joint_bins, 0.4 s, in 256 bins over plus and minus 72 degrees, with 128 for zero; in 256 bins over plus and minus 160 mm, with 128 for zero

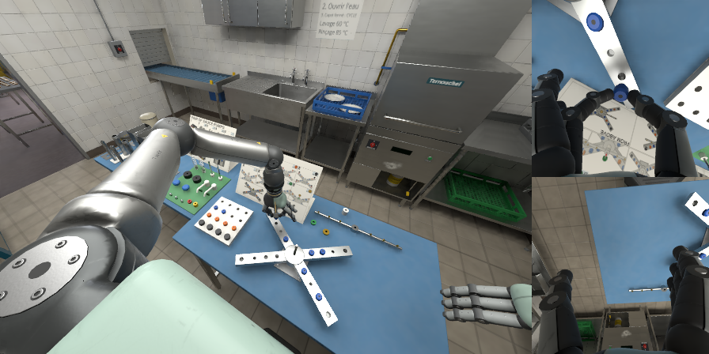R joints 139 62 -133 131 -78 17 62, 397 -324 335, 0 0 -100, 0 100 0, 126, tips 0 -75 145, 23 74 147, 0 74 147, -23 74 147. L joints 88 42 -111 95 -63 -3 78, 539 230 129, 4 -7 -100, -44 90 -8, 17, tips 0 18 145, 23 -78 145, 0 -16 146, -23 -84 143. Torso joints 914. Base. Head 30 43. Camera 127 40 785, 63 37 -69, 50 -86 0

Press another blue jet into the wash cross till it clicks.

128 128 128 128 128 128 128 255 128 128 128 128 128 128 128 128 128 128 128 128 128 127 128 128 128 128 129 4 128 128 128 128 128 128 128 128 128 128 128 128 128 128 128 128 128 128
